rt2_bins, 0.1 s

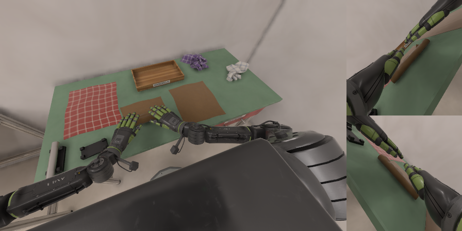R 372 -68 877, 39 22 -89, 78 44 45, 30, tips 55 104 75, 27 143 97, 4 153 102, -18 145 97, -40 123 85. L 368 85 877, 40 -22 -89, -78 44 -45, 29, tips 55 -104 74, 27 -144 97, 4 -153 102, -18 -145 98, -40 -123 85. Base. Head -20 58. Camera 86 -23 1427, 50 -18 -85, -34 -94 0

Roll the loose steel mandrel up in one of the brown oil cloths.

0 126 127 120 128 128 128 177 128 128 128 128 128 128 128 128 128 128 128 128 128 128 128 126 128 120 128 128 128 175 128 128 128 128 128 128 128 128 128 128 128 128 128 128 128 128 128 128 128 128
